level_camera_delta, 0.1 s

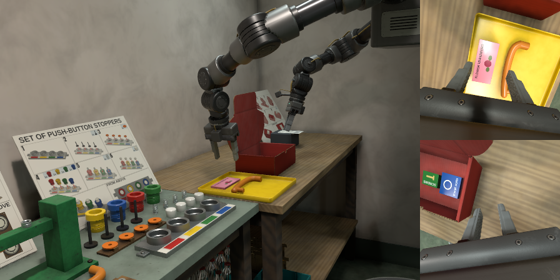R 328 286 1737, -35 93 -9, 1 10 99, 30. L 42 311 1355, 14 96 23, 86 0 -52, 64. Base. Camera 1160, -1 18 98, 100 5 0

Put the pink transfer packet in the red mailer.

R500499499 L496501504500500501500 B500500500
